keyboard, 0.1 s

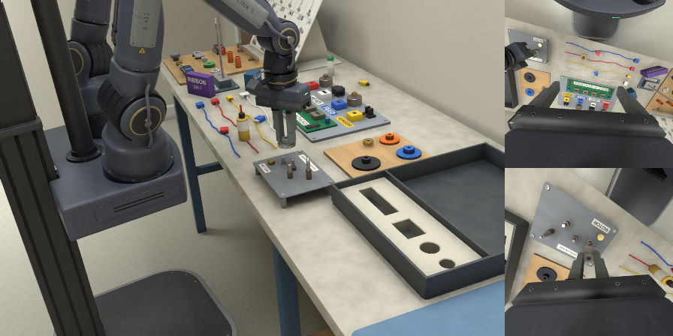R 21 523 1108, 0 100 1, -82 0 58, 18. L -79 269 1341, 0 100 0, -47 0 88, 110. Camera 616, -5 47 88, 100 10 0

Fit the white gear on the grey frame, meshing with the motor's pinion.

R> a3 f5 s1 x18
